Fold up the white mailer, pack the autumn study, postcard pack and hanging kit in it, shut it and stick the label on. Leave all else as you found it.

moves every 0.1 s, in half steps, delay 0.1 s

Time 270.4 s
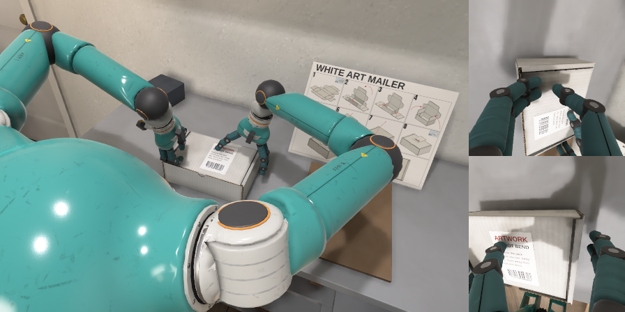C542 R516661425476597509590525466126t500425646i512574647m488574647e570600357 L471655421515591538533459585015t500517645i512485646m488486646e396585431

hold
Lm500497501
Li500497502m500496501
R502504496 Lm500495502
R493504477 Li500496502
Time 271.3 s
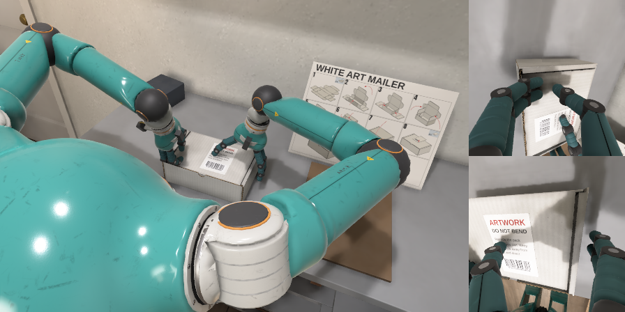C542 R512661416477597510590525465126t500425645i512574647m488574647e574600353 L470656421515591538533459585014t500517645i512486646m488486646e396585431

R483506446 Li500494503
R506504454t500503502 Lm500493503
R531504466 Lm500493503
R542504491 Li500493503
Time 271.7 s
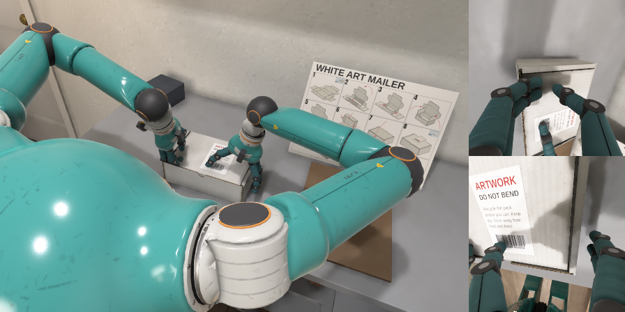C542 R510661406477597510590525465126t500425645i512574647m488574647e577600349 L470655421515591538533459585015t500517645i512486646m488485646e396585431

R542504515 Lm500492503
R536502537
R529502551
R525502556 Li500493503
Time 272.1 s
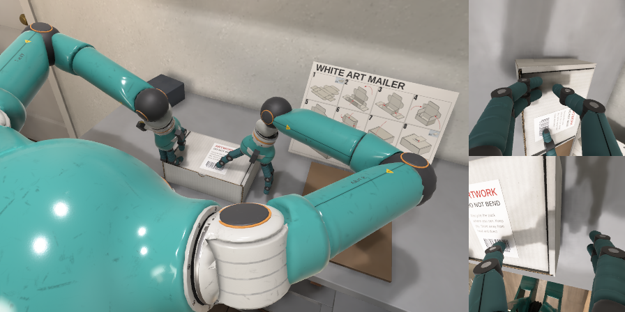C542 R518661408476597509590525466126t500424645i512574647m488574647e579600345 L471655421515591538533459585015t500517645i512485646m488485646e396585431

R524502557t500505501
R524502557 Lm500492503
R524504553 Li500492502
R515504534 Lm500491502
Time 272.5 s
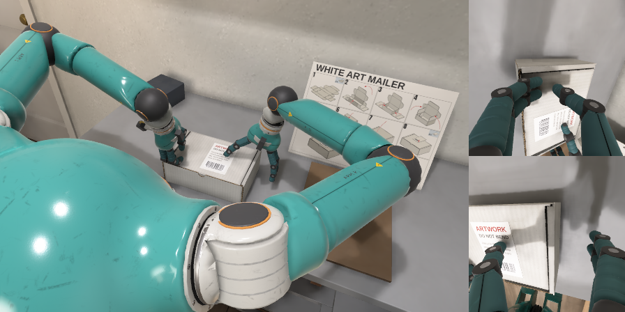C542 R523661421476597509590526466126t500425645i512574647m488574647e574601353 L471655421515591538533459585015t500517645i512485647m488485647e396585431

R508504512
Rt500504502
Lm500491503
R505500503 L500506500i500492503
R507478503 L499488502
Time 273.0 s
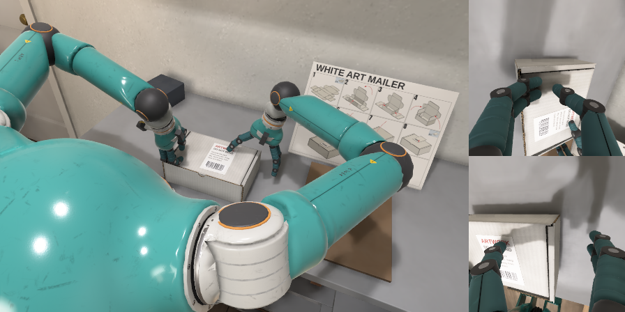C542 R524661424476597509590526466126t500425645i512574647m488574647e573601353 L471655421515591538533459585016t500517645i512484646m488484646e396585431

R513454500 L495468502t500504500i500487502m500487502
R524440482t500500501 L480454504497500501500t500507500i500489500m500489500
R536440460t500497499 L464452507495500502500i500498498m500498498
R545442446 L449454514492500503500i500503498m500503498
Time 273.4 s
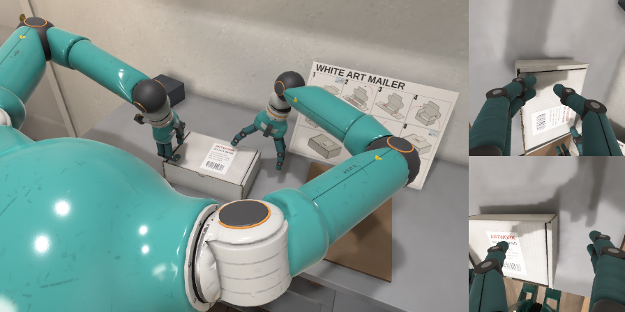C542 R527652423477597509590525466126t500428647i512574647m488574647e575596351 L468649422514592537533460586030t500520646i512474649m488473649e393581430

R550444440e537458435 L437458517491500505500e423462480
R551448438 L434460518491500505500
R549450441 L440462516492500503500m500502500
R530468463 L464476510495500502500
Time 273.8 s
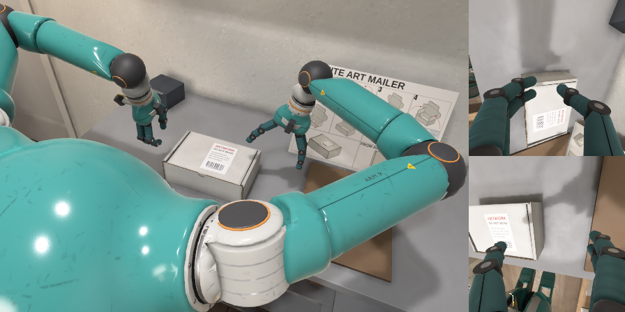C542 R538640410477597509591525466126t500425646i512574647m488574647e583588337 L455639425512594531534466588031t500524645i512476647m488476647e376574426

L488494503
hold
hold
R500500500
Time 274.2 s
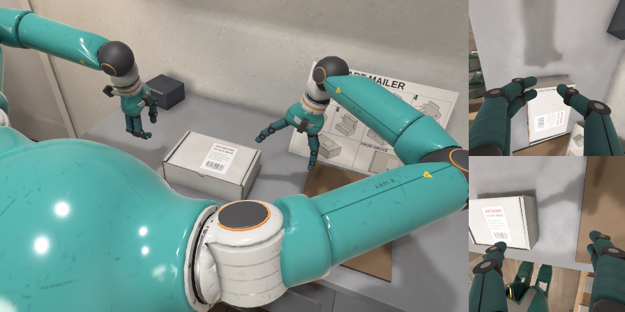C542 R542636405477597509591525466126t500425646i512574647m488574647e585585332 L451636426512595529535469588031t500524645i512476647m488477647e371572423

hold
hold
hold
hold
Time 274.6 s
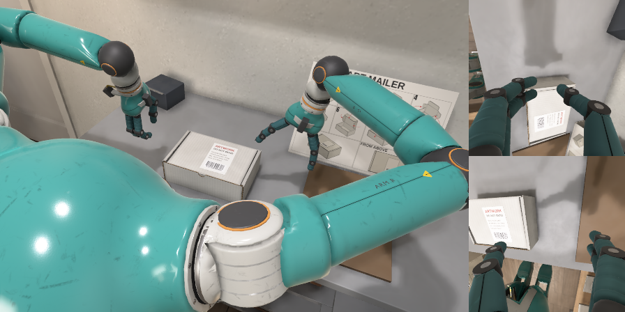C542 R542636405477597509591525466126t500425646i512574647m488574647e585585332 L451636426511595529535468588031t500524645i512476647m488477647e371572423

hold
hold
hold
hold
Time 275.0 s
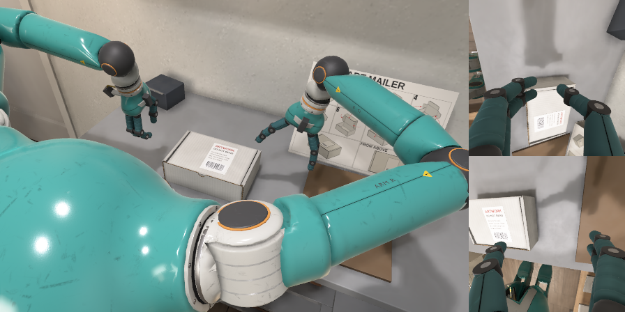C542 R542636405477597509591525466126t500425646i512574647m488574647e585585332 L451636426511595529535469588031t500524645i512476647m488477647e371572423

hold
hold
hold
hold
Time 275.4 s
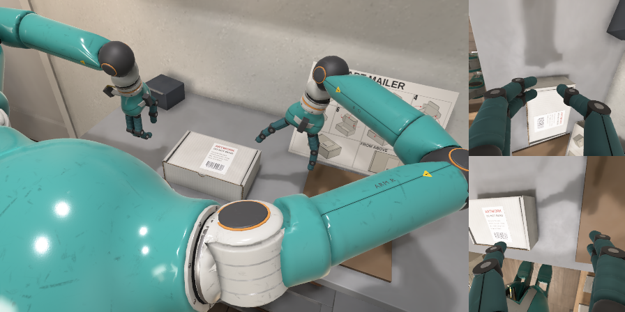C542 R542636405477597509591525466126t500425646i512574647m488574647e585585332 L451636426511595529535469588031t500524645i512476647m488477647e371572423

done
